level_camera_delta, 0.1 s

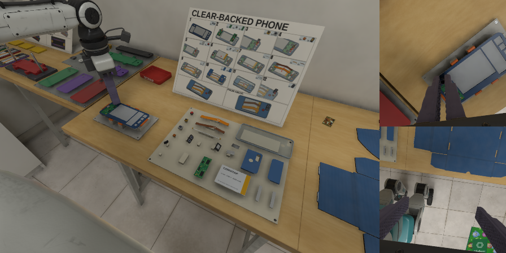R 367 87 -39, 0 100 0, 88 0 -47, 128. L -256 388 508, 0 100 0, 53 0 -85, 9. Base. Head 28 46. Camera 1286, 0 72 70, 100 0 0

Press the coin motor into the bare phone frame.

R500500500 L500505500500500500491 B500500500
